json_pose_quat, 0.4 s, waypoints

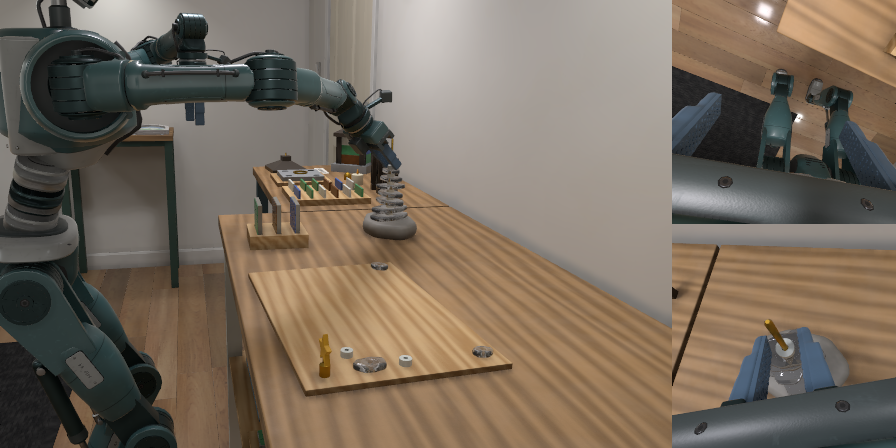R 700 -99 166, 69 12 -71, 18 -98 0, 26. L 309 170 250, 0 0 -100, 0 -100 0, 110. Base. Camera 19 -1359 387, 39 89 -25, 92 -39 2
{"right": {"position": [0.700, -0.099, 0.166], "rotation": [0.033, -0.921, -0.084, -0.380], "gripper": 0.026}, "left": {"position": [0.309, 0.170, 0.250], "rotation": [0.000, 1.000, 0.001, 0.000], "gripper": 0.110}, "base": [0.000, 0.000, 0.000]}

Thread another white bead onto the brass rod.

{"right": {"position": [0.683, -0.106, 0.179], "rotation": [0.032, -0.921, -0.082, -0.379]}}
